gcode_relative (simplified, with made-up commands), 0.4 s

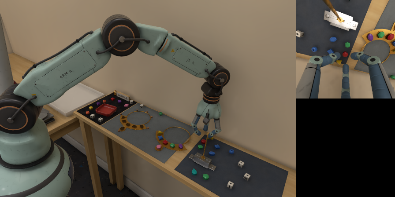R 590 -162 73, 0 0 -100, -21 98 0, 31, tips 0 -24 146, 20 12 146, -20 12 146. Camera 93 -640 608, 39 77 -50, 89 -45 0

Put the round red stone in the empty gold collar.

G91 G1 X10.7 Y10.3 Z-17.7 A-0.4 B0.2 C1.6 S31.2
